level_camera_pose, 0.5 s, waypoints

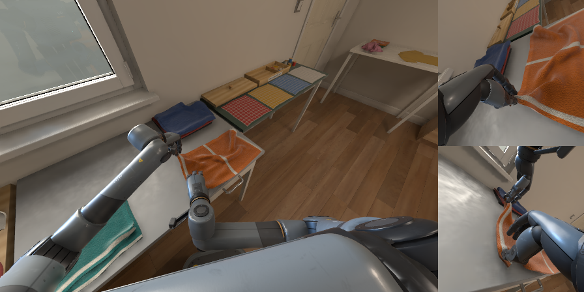R -103 583 268, -9 92 39, -21 -40 89, 34, tips 17 21 123, 26 72 125, 6 72 124, -15 72 121. L -192 530 408, 0 100 0, -26 0 -97, 0, tips 15 -38 125, 24 -55 126, 6 -55 125, -13 -48 121. Base. Head -12 50. Camera 1371, 0 77 64, 100 0 0
R474646317491592539479460589034t500500500i500500500m500500500r500500500 L452632352500600500474500403000t500500500i500500500m500500500r500500500 B500500500 E500500

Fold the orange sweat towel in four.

R475642317494594534483466593032t500502500i500498500m500499501 L452633352500600500474500403000t504474490i499516494m500507497 E501499
